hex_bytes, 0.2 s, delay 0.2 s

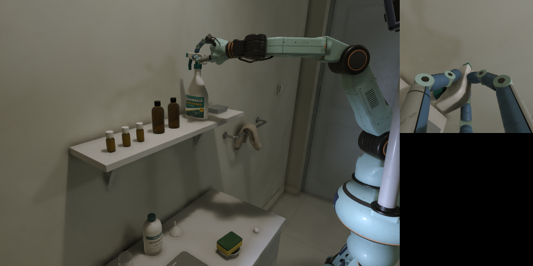R -10 31 1055, -79 12 60, 48 -50 72, 17, tips 0 -19 145, 9 5 142, -18 9 145. Camera 809, 0 33 95, 100 -1 0

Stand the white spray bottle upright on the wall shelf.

7CA7E4807800800800FCD8007F380C80080080080280280C
